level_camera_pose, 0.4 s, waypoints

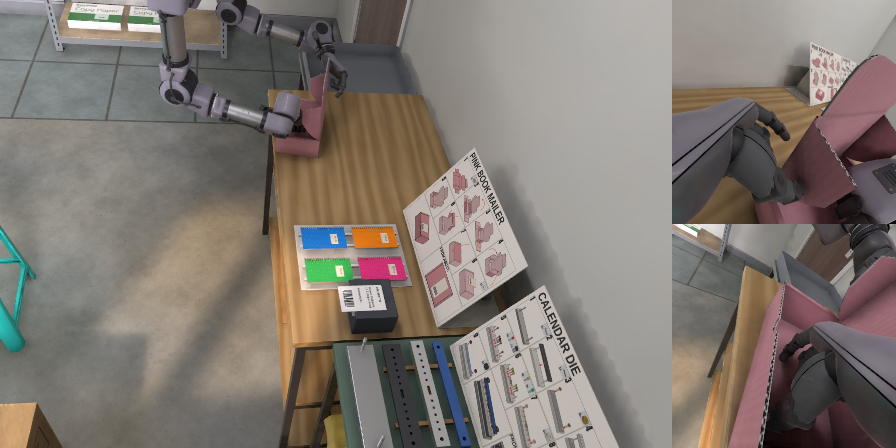R 19 1222 1495, -1 100 0, 35 1 94, 45, tips 15 5 124, 24 87 125, 5 43 74, -11 40 66, -27 38 60. L 132 1113 1615, -25 57 -78, -95 0 31, 36, tips 14 -11 124, 24 -80 126, 5 -43 73, -11 -40 65, -27 -38 58. Base. Camera 2039, 10 73 67, 99 -14 0
R505806624499600500535501594045t500500500i500500500m500500500r500500500l500500500 L533778654475557422405500531036t500500500i500500500m500500500r500500500l500500500 B500500500

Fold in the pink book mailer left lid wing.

R505808624499600496536504593051t500501500i501512499m500500499 L533778650475557422405500531033t501499500i500502500m500500502r500500502l500500501
